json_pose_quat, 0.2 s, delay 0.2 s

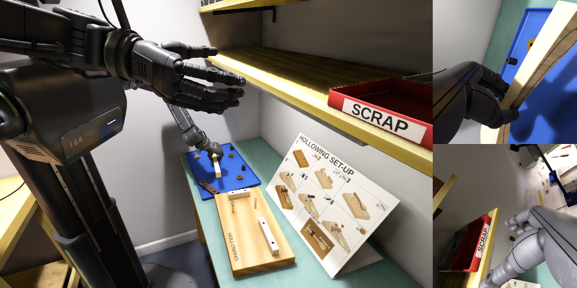R 515 -79 646, 74 65 -16, 59 -75 -30, 81, tips 13 -10 103, 18 89 104, 3 90 105, -11 90 102, -24 88 86. L 248 467 97, -22 33 -92, -88 -47 5, 15, tips 13 -24 104, 21 -51 106, 6 -51 106, -8 -34 49, -18 -34 44. Base. Camera 619 -371 703, -34 80 -49, 93 35 -8
{"right": {"position": [0.515, -0.079, 0.646], "rotation": [0.317, -0.745, -0.157, -0.565], "gripper": 0.081, "thumb": [0.013, -0.010, 0.103], "index": [0.018, 0.089, 0.104], "middle": [0.003, 0.090, 0.105], "ring": [-0.011, 0.090, 0.102], "little": [-0.024, 0.088, 0.086]}, "left": {"position": [0.248, 0.467, 0.097], "rotation": [0.085, -0.838, 0.507, 0.186], "gripper": 0.015, "thumb": [0.013, -0.024, 0.104], "index": [0.021, -0.051, 0.106], "middle": [0.006, -0.051, 0.106], "ring": [-0.008, -0.034, 0.049], "little": [-0.018, -0.034, 0.044]}, "base": [0.000, 0.000, 0.000]}

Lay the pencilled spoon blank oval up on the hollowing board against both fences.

{"left": {"position": [0.231, 0.417, 0.122], "rotation": [0.119, -0.735, 0.652, 0.143], "gripper": 0.000, "thumb": [0.015, -0.044, 0.098], "index": [0.019, -0.041, 0.102], "middle": [0.005, -0.041, 0.101], "ring": [-0.009, -0.035, 0.047]}}
